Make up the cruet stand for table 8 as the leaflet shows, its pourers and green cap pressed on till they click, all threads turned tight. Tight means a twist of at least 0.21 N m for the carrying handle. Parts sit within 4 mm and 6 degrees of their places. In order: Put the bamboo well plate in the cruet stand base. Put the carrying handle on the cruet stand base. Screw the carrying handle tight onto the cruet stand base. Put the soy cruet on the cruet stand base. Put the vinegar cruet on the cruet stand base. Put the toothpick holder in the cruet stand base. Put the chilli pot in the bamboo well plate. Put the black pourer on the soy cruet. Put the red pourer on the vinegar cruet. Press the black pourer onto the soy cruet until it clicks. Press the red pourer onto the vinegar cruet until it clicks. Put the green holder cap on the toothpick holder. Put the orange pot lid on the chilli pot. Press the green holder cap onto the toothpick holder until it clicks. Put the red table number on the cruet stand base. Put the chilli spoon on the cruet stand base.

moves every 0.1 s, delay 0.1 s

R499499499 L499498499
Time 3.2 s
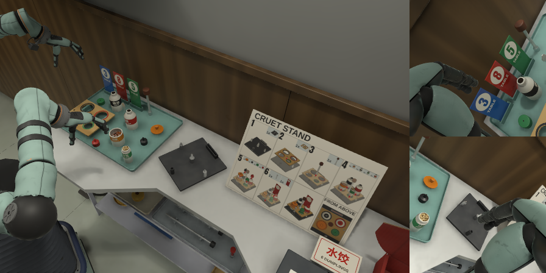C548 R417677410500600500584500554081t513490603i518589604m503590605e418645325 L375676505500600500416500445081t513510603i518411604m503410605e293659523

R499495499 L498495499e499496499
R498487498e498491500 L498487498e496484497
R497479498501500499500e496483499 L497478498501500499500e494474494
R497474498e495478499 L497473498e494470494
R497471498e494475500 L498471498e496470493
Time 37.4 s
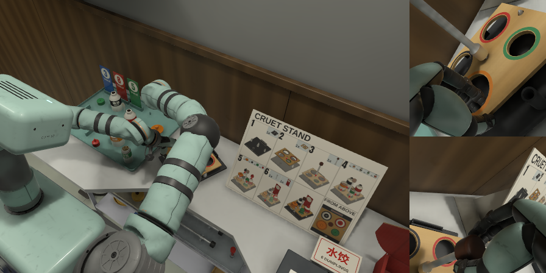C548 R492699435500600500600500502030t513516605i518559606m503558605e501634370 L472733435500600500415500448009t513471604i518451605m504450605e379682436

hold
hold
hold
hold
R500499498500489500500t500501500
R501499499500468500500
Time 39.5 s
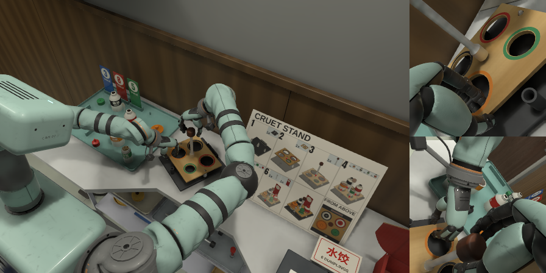C548 R492699435500600500405500532039t513514604i518565606m503565606e524658356 L472733435500600500415500448009t513471604i518451605m504450605e379682436

R498498498500481500500
hold
hold
hold
hold
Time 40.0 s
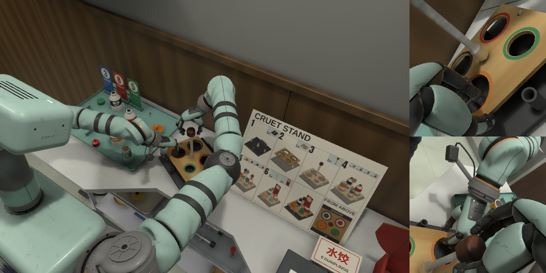C548 R492699435500600500400500506039t513514604i518565606m503565606e514658364 L472733435500600500415500448009t513471604i518451605m504450605e379682436

Rt500503500i500496500m500497500
Rt500508500i500491500m500491500
Rt500502500i500498500m500499500
Rt500507499i500496499m500498499
Rt500503500i500495500m500495500
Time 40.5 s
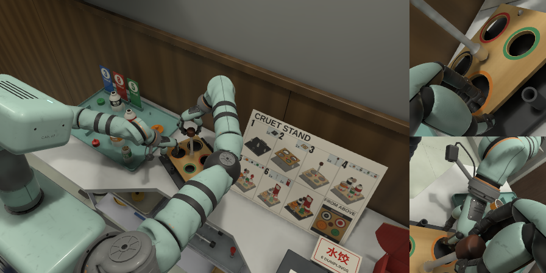C548 R492699435500600500400500506029t513518604i518560606m503560606e514658364 L472733435500600500415500448009t513471604i518451605m504450605e379682436

Rt500504500i500494500m500495500
Rt500498500i499500500m500495500
Rt500504499i500498499m500500499
Rt501509498i500495498m500500499
hold
R500499498501504500500m500498500
R499499499500521500500i499495499
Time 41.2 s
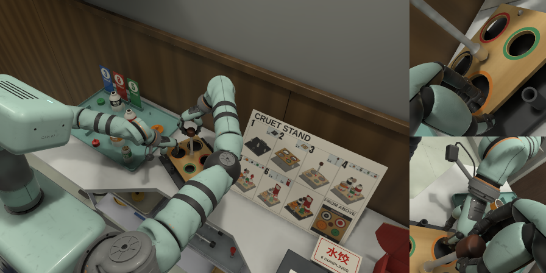C548 R492699435500600500400500506024t513520604i518557605m503557605e514658364 L472733435500600500415500448009t513471604i518451605m504450605e379682436

R500498499500540500500i499494499m500498499
R500499498501548500500
R500499498501550500500t501509498
R500498499500550500500t501510498i499492498m501498499
R500499500501550501500m501497499
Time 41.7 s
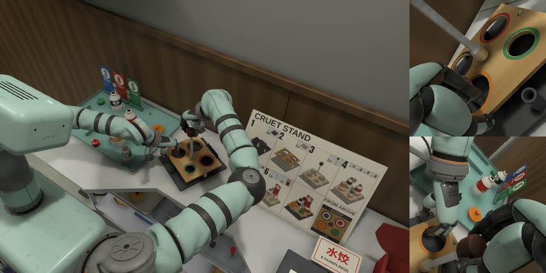C548 R492699435501600500428501569024t512521604i518557605m503557605e529657351 L472733435500600500415500448009t513471604i518451605m504450605e379682436

R500499500501550501500
R500499499500550500500
R500499499500550500500t502510498
R501498499501550500500
R501498499501551500500
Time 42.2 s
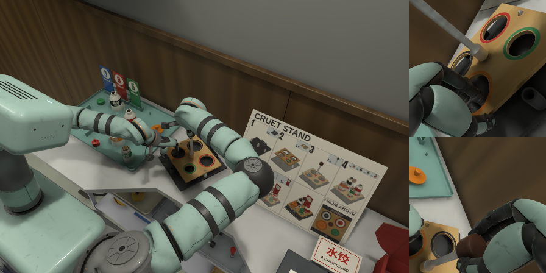C548 R492700435500600500523500597023t512521604i518557605m504557605e527643352 L472733435500600500415500448009t513471604i518451605m504450605e379682436

R501499499500551500500
R501499499500550500500
R501499499500550500500 Lt501484495
R501499499500550499500
R501498498500547499500
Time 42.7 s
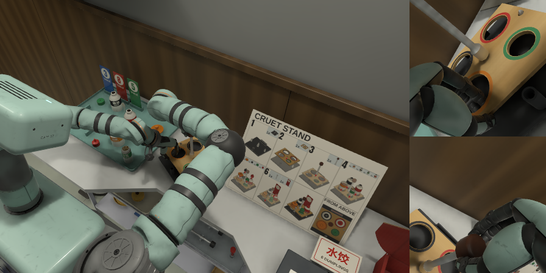C548 R492700435499600500589501546024t513520604i518557605m504556605e513637364 L472733435500600500415500448009t513472604i518451605m504450605e379682436

R500498498501529499500
hold
R501498498500501500500
hold
hold
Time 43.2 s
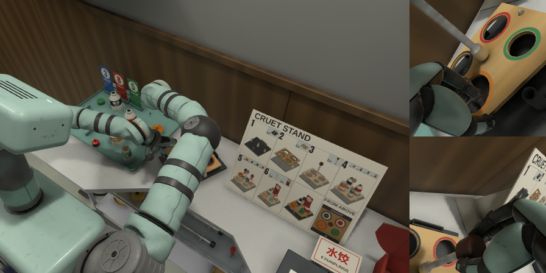C548 R492700436500600500600500502024t513520604i518556605m504556605e501635371 L472733435500600500415500448009t513472604i518451605m504450605e379682436

Rt501509498i500495499m500499500
Rt500503500i500498500
Rt500499500i500501500m500501500
Rt500499500i500501500m500501500
Rt500498500i500502500m500502500
R500499498t500498500i500503500m500503500
Rt500495500i500506500m500506500
Ri500506500m500506500
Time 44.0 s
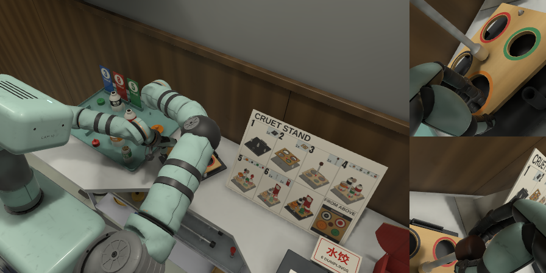C548 R492700435500600500600500503030t512517605i518560606m504559605e501635371 L472733435500600500415500448009t513472604i518451605m504450605e379682436

hold
hold
R500498498501497500500
R500499498500479500500
R500499499500460500500
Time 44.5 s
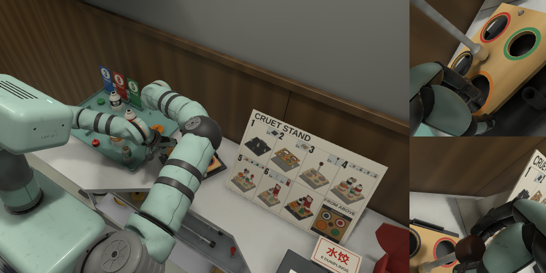C548 R492700435500600500599500516039t512513605i518565606m504565605e505635369 L472733435500600500415500448009t513472604i518451605m504450605e379682436

R500498499500452501500
R500498498500450501500
R500498498500450500500
R500499499501450500500e532518472
R500499499501450501500
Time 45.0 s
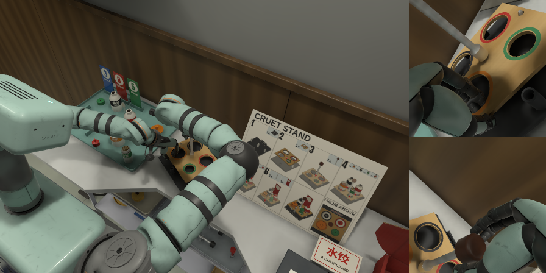C548 R492700435501600499554500584039t512513605i518565606m504565605e522641358 L472733435500600500415500448009t513472604i518451605m504450605e379682436

R500498498500450501500
R500498498500450500500
R500499499500450500500
R499499500500450501500
R499498500500450501500
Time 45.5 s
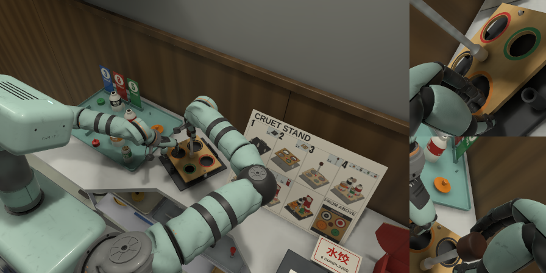C548 R492700435501600499462501593039t512513605i518565606m504565605e532650347 L472733435500600500415500448009t513472604i518451605m504450605e379682436

R499498499500450501500
R499499499500450501500
R499499499501449500500
R499498498501453500500 Lt502483493m499504498
R498498498500471500500
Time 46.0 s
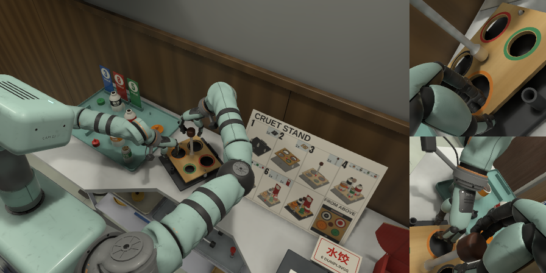C548 R493700435500600500403499523039t512513605i518565606m504565605e522659358 L472733435500600500415500448009t513472604i518451605m504450605e379682436

R498498498500490499500
hold
R501498497500500499500
hold
Rt500504500i500497500m500498500
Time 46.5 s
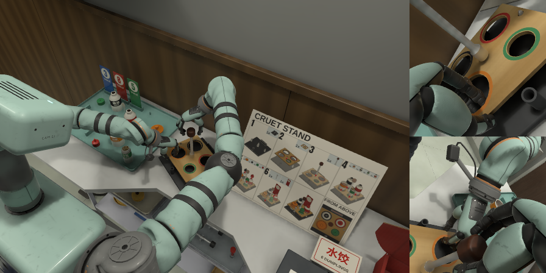C548 R492700435500600500400500506039t512513605i518565606m504565605e515658364 L472733435500600500415500448009t513472604i517451605m503450605e379682436

Rt500507500i500491500m500492500
Ri500494500m500490500
Rt500505500i500494500m500495500
Rt500505500i500499500m500501500
Rt500501500i500498500m500499500
Rt501504499i500496499m500497499 Lt501484494m501504499
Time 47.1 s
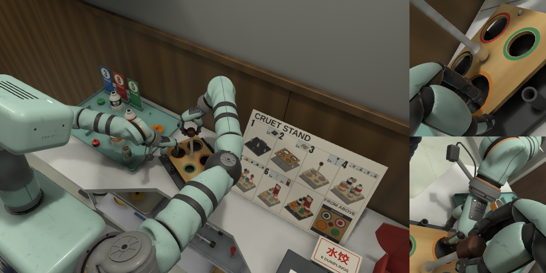C548 R492700435500600500400500506026t512520605i518559606m504559605e515658364 L472733435500600500415500448009t513472604i517451605m503450605e379682436

Rt501508498i499492498m500495499
R499499499500504500500t501507498i499493498
R500499499500521500500
R500499498500540500500t500507498
R501499498500549500500t500509498
R501499499501550500500t500510498i500493498
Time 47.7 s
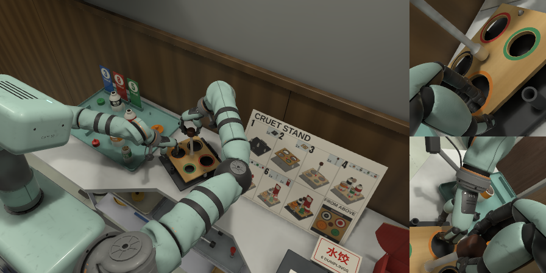C548 R492700435501600500407501537024t513521604i518557605m504557605e523659357 L472733435500600500415500448009t513472604i517451605m504450605e379682436

R500498499501550500500m500496499
R500499499501550501500
R500499499501550501500i499492498e503480497
R500499499500550500500
R500499499500550500500
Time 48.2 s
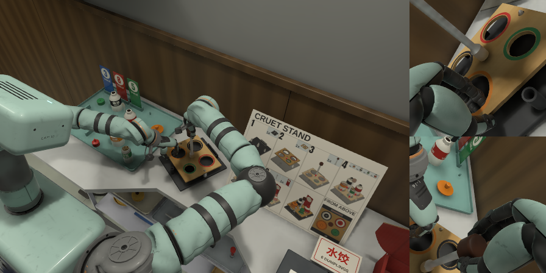C548 R492700435500600500476500597023t512521604i518557605m503557605e532650347 L472733435500600500415500448009t513472604i517451605m504450605e379682436

R501499499501551500500
R501499499501551500500
R501498499500550500500
R501498499500550500500t500508499i499493499
R501499498500551499500t500506499i499495499m500497499
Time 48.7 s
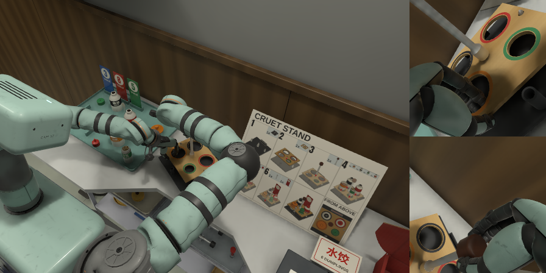C548 R492700435499600500565501576023t513521604i518557605m503557605e521641358 L472733435500600500415500448009t513472604i517451605m504450605e379682436

R501499498500550499500t500508498i500495499
R500498498501546499500t500510498i500494499
R500498498501529499500t501511497i500493498 Lm500505498
hold
Rm500496498
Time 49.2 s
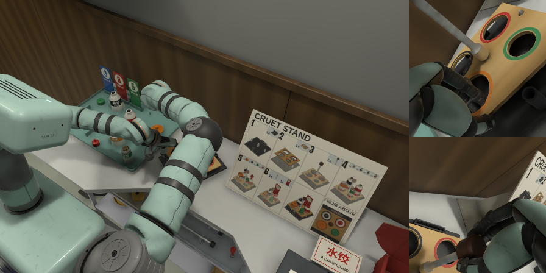C548 R492700436501600500600499503024t512521604i518557605m503557605e502636370 L472733436500600500415500448009t513472604i517451605m504450605e379682436

hold
Rt501508498i499495499m500498499
Rt500503500i500499500m500499500
Rt500499500i500501500m500501500
Rt500499500i500501500m500502500
Rt500498500i500502500m500502500
Rt500498500i500502500m500503500
Rt500495500i500506500m500506500
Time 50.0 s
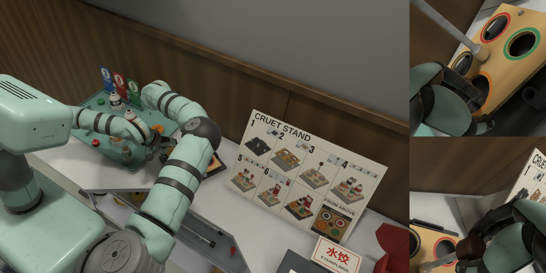C548 R492700436501600500600499503028t512518604i519559605m503559605e502636371 L472733435500600500415500448009t513472604i517451605m503450605e379682436

Rm500506500
Rt501497500i499504500
Ri499502500
R500498498500497500500
R500499498500479500500
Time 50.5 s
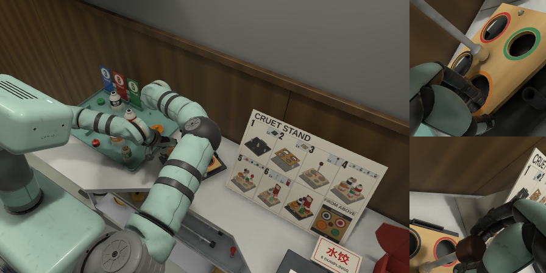C548 R492700435501600500600499505038t512514604i518565606m503565605e502636370 L472733435500600500415500448009t513472604i517451605m503450605e379682436

R500499498500460501500
R501499498500452501500
R500498498500451500500
R500498498500450500500
R500499498500450500500e533518470
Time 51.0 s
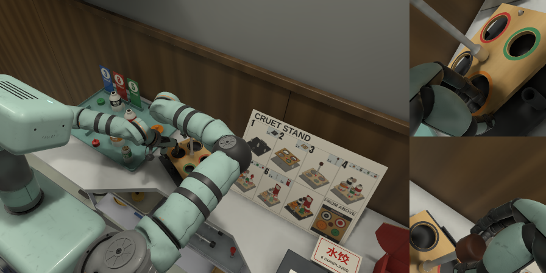C548 R492700435500600500569500573039t513514604i518565606m503565605e518640361 L472733435500600500415500448009t513472604i517451605m503450605e379682436

R500499498500450500500
R500499499500450501500
R500499499500450501500
R500499499500450501500
R500499499500450501500
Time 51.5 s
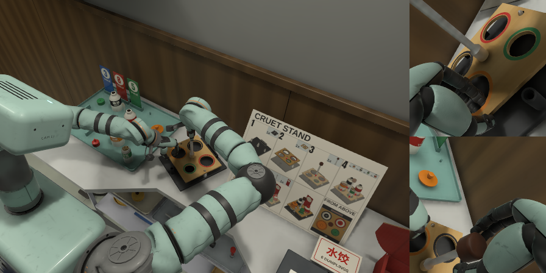C548 R492700435501600499480501598039t513514604i518565606m503565605e531649348 L472733435500600500415500448009t513472604i517451605m503450605e379682436

R500499499500450501500
R499499499500450501500
R499499499501449500500
R499498499501449500500
R498498499500453500500
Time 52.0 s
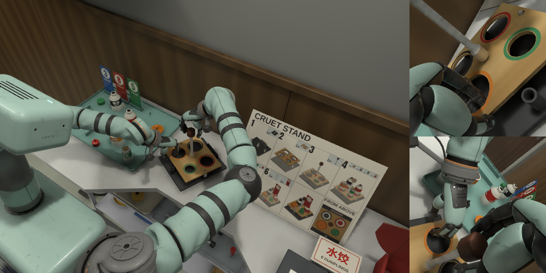C548 R493700435500600500409500541039t513514604i518565606m503565605e526659354 L472733435500600500415500448009t513472604i517451605m503450605e379682436

R498498499500471500500
hold
R500498497
R500498497500500499500
Rt500503500i500497500m500497500
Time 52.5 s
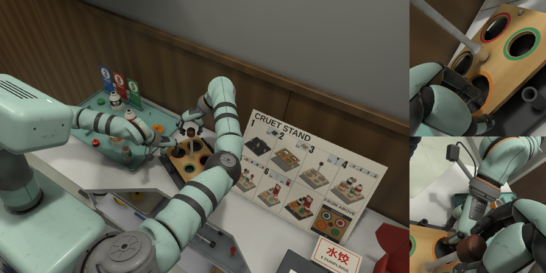C548 R492700435500600500400499506039t513514604i518565606m503565605e515658364 L472733435500600500415500448009t513472604i517451605m503450605e379682436

Rt500509500i500491500m500492500
Rt500502500i500499500m500499500
Rt500506499i500496499m500499500
Rt500503500i500495500m500496500
Ri500495500
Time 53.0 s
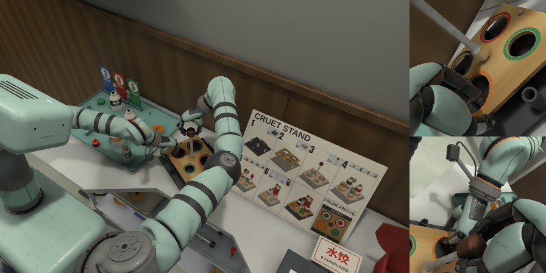C548 R492700435500600500400500506027t513520604i518559605m503560605e514658364 L472733435500600500415500448009t513472604i517451605m503450605e379682436

Rt500498500i500501500m500495500
Rt500502500i500497500m501500500
Rt501507499i500495499m501500500
Rt501508499i500493499m500498499
R500499498500504500500
R500499498500521500500t501508498i499493498m500496498
R500499498500540500500t501509498i499493498m500496499
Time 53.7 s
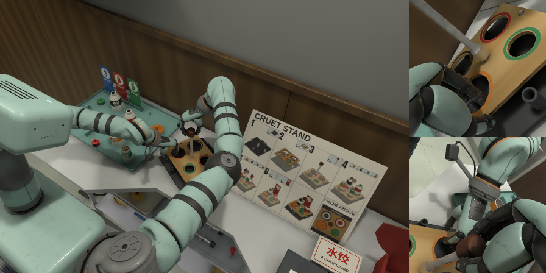C548 R492700435500600500400500509024t513521605i518557606m503558605e515658363 L472733435500600500415500448009t513472604i517451605m503450605e379682436

R500499498501549500500t501510498i499492498e535497467
R500499498501550500500t501511498
R500499498501550500500i500491498m500496499
R500499499501550501500
R500499499501550501500
